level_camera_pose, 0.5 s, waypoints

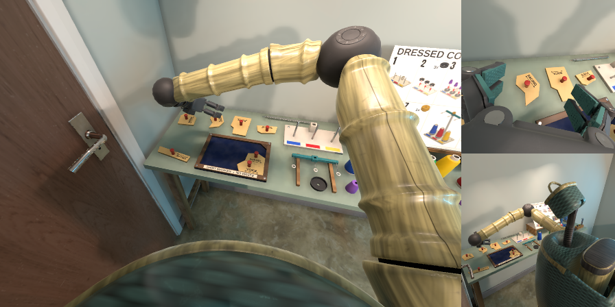R -84 445 668, 50 62 60, 77 0 -64, 112. Camera 1359, 0 74 67, 100 0 0
R479611417550562560577500436112

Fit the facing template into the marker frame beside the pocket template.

R475616423564559550562501421111
